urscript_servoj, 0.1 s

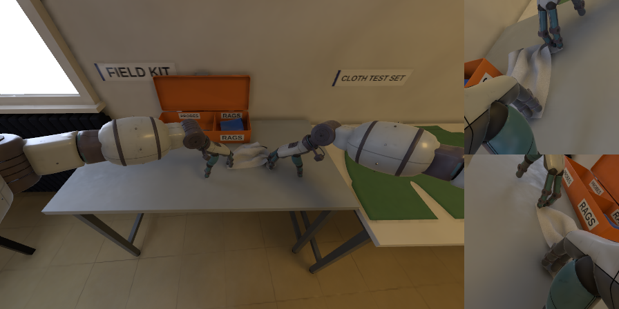R joints 94 58 -89 98 90 -48 -25, 695 -247 849, -5 -10 -99, 49 87 -11, 111, tips 21 -8 153, 30 123 154, 6 124 155. L joints 97 42 -94 101 70 -49 12, 700 62 848, -8 10 -99, -62 78 13, 109, tips 22 7 153, 30 -123 155, 5 -123 154. Torso joints 482. Base. Head 0 45. Camera 195 0 1448, 71 0 -71, 0 -100 0
servoj([1.6333, 1.0056, -1.5576, 1.7158, 1.5705, -0.8362, -0.4314]) # right
rq_move(18) # right
set_thumb([0.021, -0.008, 0.153]) # right
set_index([0.030, 0.123, 0.154]) # right
set_middle([0.006, 0.124, 0.155]) # right
servoj([1.6977, 0.7290, -1.6476, 1.7613, 1.2138, -0.8495, 0.2167]) # left
rq_move(22) # left
set_thumb([0.022, 0.007, 0.153]) # left
set_index([0.030, -0.123, 0.155]) # left
set_middle([0.005, -0.123, 0.154]) # left
set_torso([0.482])
set_base([0.000, 0.000, 0.0000])
set_head([0.0012, 0.7864])

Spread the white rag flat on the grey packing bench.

servoj([1.6325, 1.0005, -1.5593, 1.7205, 1.5841, -0.8595, -0.4585]) # right
set_thumb([0.021, -0.007, 0.153]) # right
set_index([0.030, 0.123, 0.155]) # right
set_middle([0.007, 0.124, 0.155]) # right
servoj([1.6935, 0.7500, -1.6499, 1.7888, 1.1948, -0.8615, 0.2469]) # left
rq_move(23) # left
set_middle([0.005, -0.121, 0.155]) # left
